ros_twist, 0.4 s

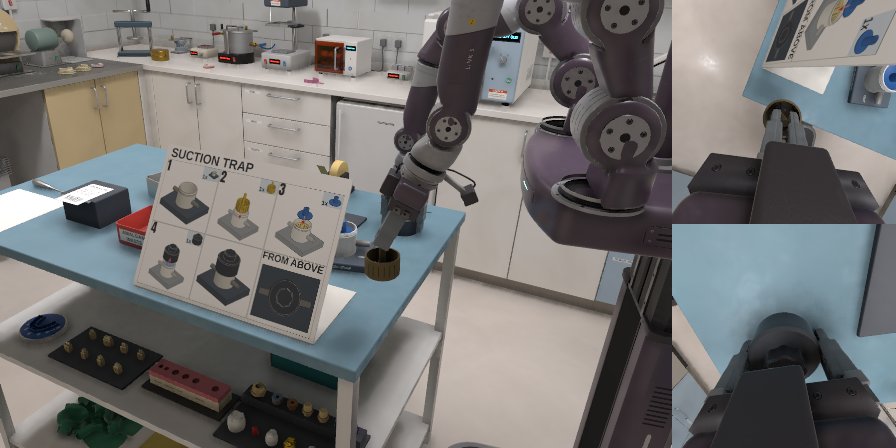R 398 -245 19, 0 0 -100, 99 -17 0, 83. L 374 201 196, 38 1 -92, 3 -100 0, 11. Base. Camera 253 1008 613, 22 -87 -43, -97 -26 3

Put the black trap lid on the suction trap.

right_twist: {linear: {x: 0.002, y: 0.001, z: 0.107}, angular: {x: 0.00, y: 0.00, z: 0.44}}
right_gripper: {position: 0.073}
left_twist: {linear: {x: 0.000, y: 0.000, z: 0.000}, angular: {x: 0.00, y: 0.00, z: 0.00}}
left_gripper: {position: 0.000}
cmd_vel: {linear: {x: 0.000, y: 0.000}, angular: {z: 0.000}}
